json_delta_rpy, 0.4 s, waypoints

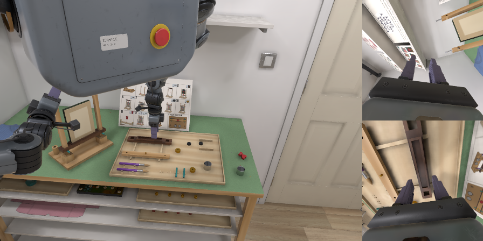R 382 -349 873, 0 0 -100, 74 -67 0, 48. L 322 84 1229, 87 -48 10, 32 40 -86, 36. Base. Camera -492 219 1593, 65 -55 -52, -62 -78 5

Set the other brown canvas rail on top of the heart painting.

{"right": {"position": {"x": 0.6, "y": 0.0, "z": -47.6}, "rotation": {"roll": 0.0, "pitch": 0.0, "yaw": 0.1}}, "left": {"position": {"x": 0.1, "y": 0.1, "z": 0.0}}, "base": {"forward": 0.1, "left": -0.3, "turn_left": 0.0}}
